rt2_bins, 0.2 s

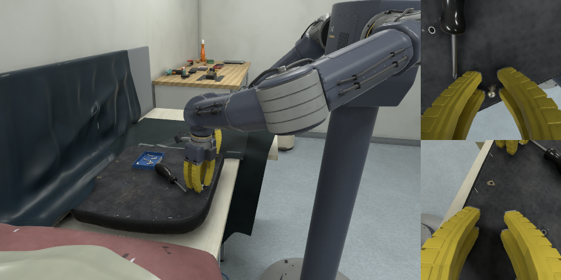R 522 3 95, 1 77 -64, 100 1 2, 31. L 556 197 85, 5 -3 -100, -60 -80 -1, 20. Camera 548 957 563, -3 -92 -39, -100 3 1

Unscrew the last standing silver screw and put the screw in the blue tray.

0 128 128 128 128 128 128 186 124 125 128 128 128 37 212
